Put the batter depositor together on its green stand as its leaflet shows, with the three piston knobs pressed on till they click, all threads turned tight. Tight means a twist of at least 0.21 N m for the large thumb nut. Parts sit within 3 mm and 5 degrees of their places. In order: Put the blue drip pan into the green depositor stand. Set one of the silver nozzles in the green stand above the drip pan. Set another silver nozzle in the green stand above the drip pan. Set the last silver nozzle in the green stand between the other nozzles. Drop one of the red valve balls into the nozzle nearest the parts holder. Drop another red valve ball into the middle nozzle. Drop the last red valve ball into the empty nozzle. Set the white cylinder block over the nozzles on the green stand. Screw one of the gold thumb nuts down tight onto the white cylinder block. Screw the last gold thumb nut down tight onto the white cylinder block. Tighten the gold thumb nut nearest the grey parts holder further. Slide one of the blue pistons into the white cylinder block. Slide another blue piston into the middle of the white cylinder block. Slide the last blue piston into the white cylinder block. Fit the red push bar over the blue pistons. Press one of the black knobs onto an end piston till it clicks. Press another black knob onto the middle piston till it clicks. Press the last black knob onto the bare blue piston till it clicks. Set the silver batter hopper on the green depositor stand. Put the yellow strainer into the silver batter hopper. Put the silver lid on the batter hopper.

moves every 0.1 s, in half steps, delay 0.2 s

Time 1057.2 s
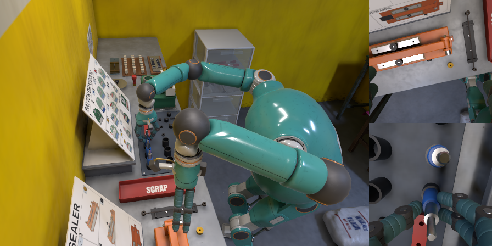C538 R470694470500600499408500462017t500481646i512515647m488515647e516639530 L507635352500600500507500600126t500575645i512426647m488426647e577599341

Rm500492497
Rt500512495i500491496m500491496
hold
hold
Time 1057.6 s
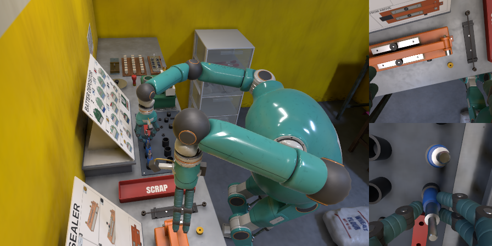C538 R470694470500600499408500462015t500483645i512515647m488515647e516639530 L507635352500600500507500600126t500575645i512426647m488426647e577599341

R500482500i500491497m500491497
R500462500
R500446506
R503440519
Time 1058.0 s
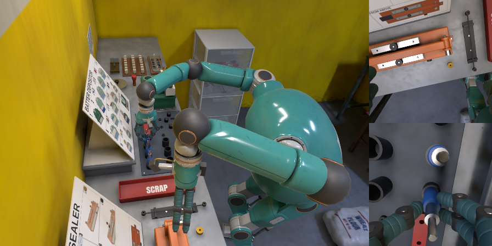C538 R470690470500600499408500462015t500483645i512515647m488515647e516638530 L507635352500600500507500600126t500575645i512426647m488426647e577599341

R508436550500502500500
R509436581500504500500
R511442607501504499500e529470585
R514450618501504499500e535472588
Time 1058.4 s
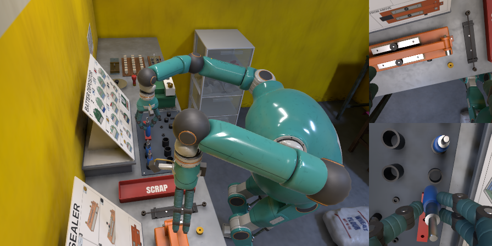C538 R471677480499600499407499463015t500483645i512515647m488515647e519631538 L507636352500600500507500600126t500575645i512426647m488426647e577599341

R516456624501506499500e542478589
R516458624500506500500e545480584
R518466625500506497500
R516468627500506497500
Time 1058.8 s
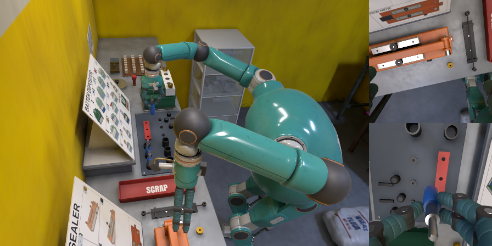C538 R474667507499600500406499467015t500483645i512515647m488515647e528626557 L507635352500600500507500600126t500575645i512426647m488426647e577599341

R515468628501506499500
R516470627500506500500
R516474627500506500500
R516476629501506499500e548490543
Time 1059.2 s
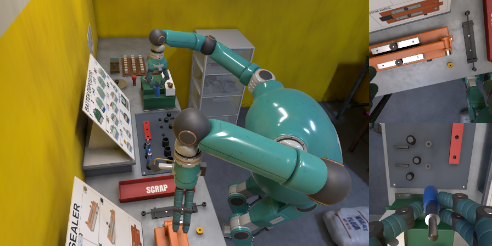C538 R477660535500600499404500471015t500483645i512515647m488515647e538625572 L507635352500600500507500600126t500575645i512426647m488426647e577599341

R516480629501506499500e548488537
R516482627501506499500
R516488618503506500500
R514492610
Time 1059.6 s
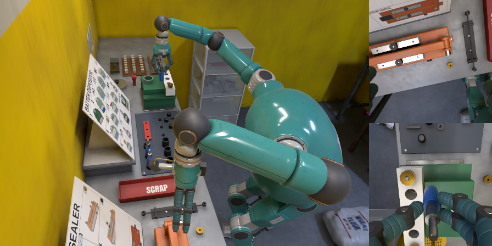C538 R480656563501600500403500475015t500483645i512515647m488515647e548624580 L507636352500600500507500600126t500575645i512426647m488426647e577599341

R512500590500502500500
R510508570501502499500
R507518548
R504524531
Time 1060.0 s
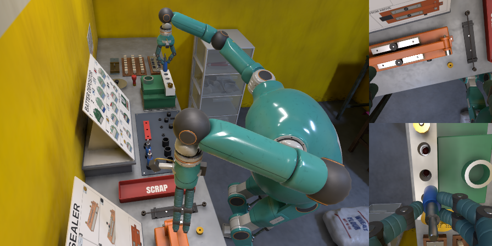C538 R483656584500600500403500478015t500483645i512515647m488515647e552624584 L507635352500600500507500600126t500575645i512426647m488426647e577599341

R502516514500502500500
hold
R499500499
hold
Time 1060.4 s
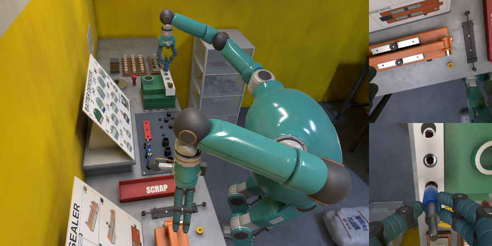C538 R483659587500600500402500478015t500483645i512515647m488515647e553626585 L507635352500600500507500600126t500575645i512426647m488426647e577599341

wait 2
R500502500501500501500
R501506499501500504500
R503508500498500504500
R501510501
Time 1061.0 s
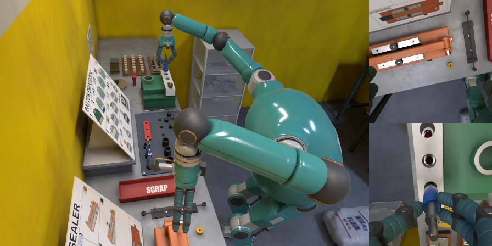C538 R483660587499600501402499478015t500483645i512515647m488515647e554626586 L507635352500600500507500600126t500575645i512426647m488426647e577599341

R500510500
R500510500
R500510500
R500510500
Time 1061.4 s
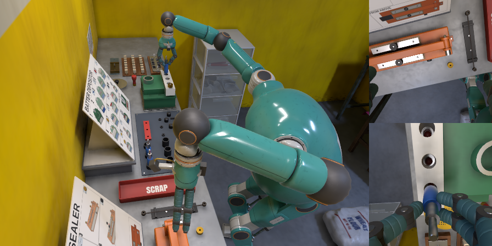C538 R483662587498600500402498478015t500483645i512515647m488515647e556627587 L507635352500600500507500600126t500575645i512426647m488426647e577599341

R500510500
R500510500
R500512500
R500512500
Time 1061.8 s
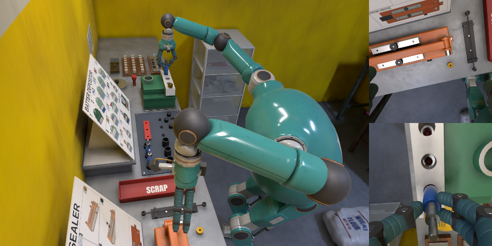C538 R483664587498600500402498478015t500483645i512515647m488515647e556628587 L507635352500600500507500600126t500575645i512426647m488426647e577599341

R500510500
R500510500
R500510500
R500510500e507498502
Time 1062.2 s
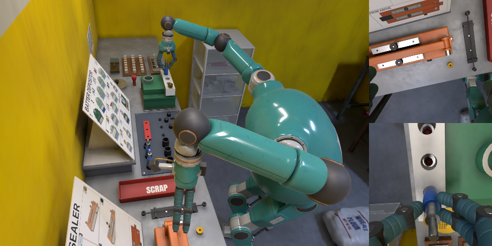C538 R483667587498600500402498478015t500483645i512515647m488515647e556629588 L507635352500600500507500600126t500575645i512426647m488426647e577599341

R501512499e504494502
R500510500e504500502
R500510500
R500512500
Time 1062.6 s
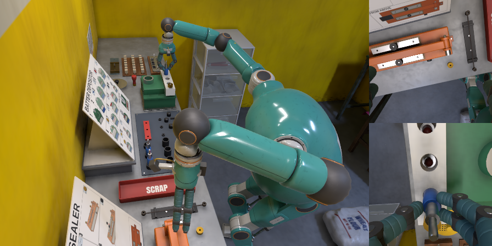C538 R483669587498600500402498478015t500483645i512515647m488515647e557628588 L507635352500600500507500600126t500575645i512426647m488426647e577599341

R500512500
R500510500
R500510500
R500512500
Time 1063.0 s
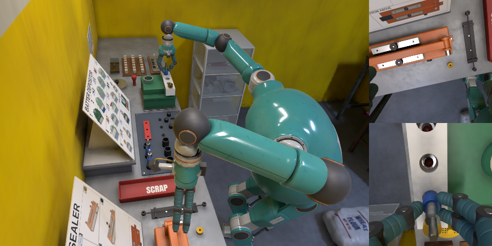C538 R483672587498600500402498478015t500483645i512515647m488515647e558629589 L507635352500600500507500600126t500575645i512426647m488426647e577599341

R500510500
R500506500
R500506500
R500506500
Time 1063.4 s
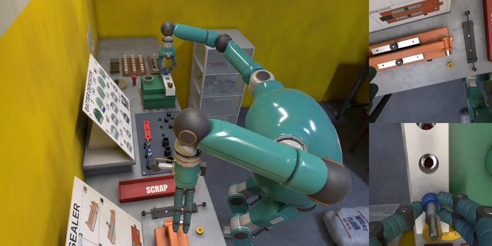C538 R483674587498600500402498478015t500483645i512515647m488515647e558630589 L507635352500600500507500600126t500575645i512426647m488426647e577599341

R500504500
hold
hold
hold
hold
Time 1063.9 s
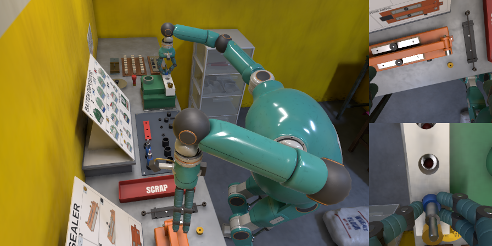C538 R483674587498600500402498478015t500483645i512515647m488515647e558630589 L507635352500600500507500600126t500575645i512426647m488426647e577599341

R500502500
hold
hold
Rt500505498i500495498m500495498
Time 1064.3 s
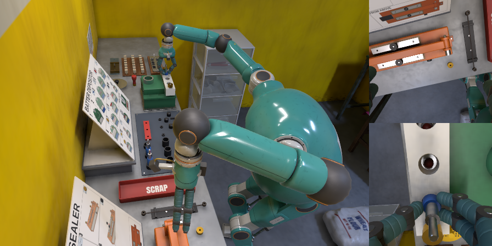C538 R483674587498600500402498478015t500483645i512515647m488515647e558630589 L507635352500600500507500600126t500575645i512426647m488426647e577599341

Rt500499500i500499500m500499500
Rt500499500i500502500m500502500
Rt500498500i500503500m500503500
Rt500497500i500504500m500504500
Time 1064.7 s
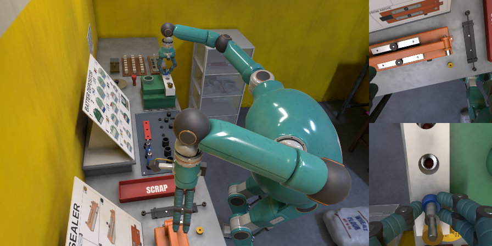C538 R483675587498600500402498478017t500482645i512516647m488515647e558630589 L507635352500600500507500600126t500575645i512426647m488426647e577599341

Rt500494500i500507500m500507500
Rt500496500i500505500
hold
hold
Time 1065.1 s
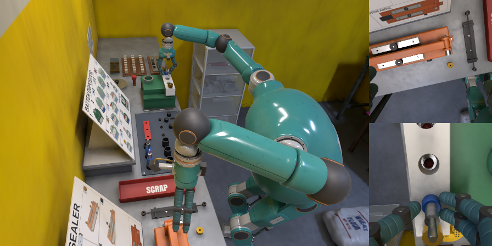C538 R483675587498600500402498478028t500477646i512522647m488522647e558630589 L507635352500600500507500600126t500575645i512426647m488426647e577599341

hold
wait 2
R500488500
R500466500
R500446494
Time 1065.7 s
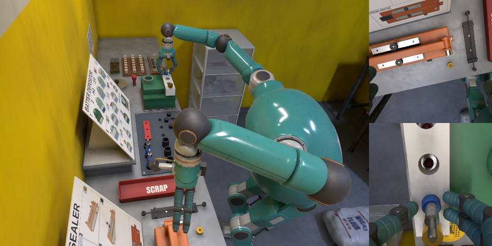C538 R483675587498600500402498478030t500476645i512523647m488523647e558630589 L507635352500600500507500600126t500575645i512426647m488426647e577599341

R498430483
R495434453
R491454410
R489474382e474484478
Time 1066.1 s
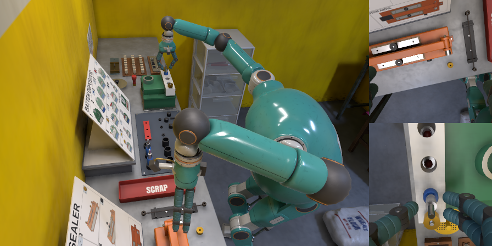C538 R483662584498600499402498479030t500476645i512523647m488523647e555626586 L507635352500600500507500600126t500575645i512426647m488426647e577599341

R487488373e467486473
R488498372500502500500e462494470
R488506372e456496464
R488510372
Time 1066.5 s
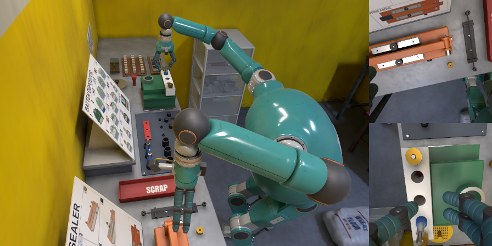C538 R481657559498600500402498478030t500476645i512523647m488523647e548624581 L507635352500600500507500600126t500575645i512426647m488426647e577599341

R488510372
R488512372
R488516372499502499500
R487518373e450496431
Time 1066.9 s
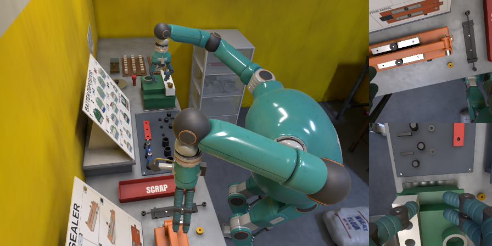C538 R479659531498600500402499479030t500476645i512523647m488523647e537624570 L507635352500600500507500600126t500575645i512426647m488426647e577599341

R488520375
R490522374
R488524375
R488526375500502500500
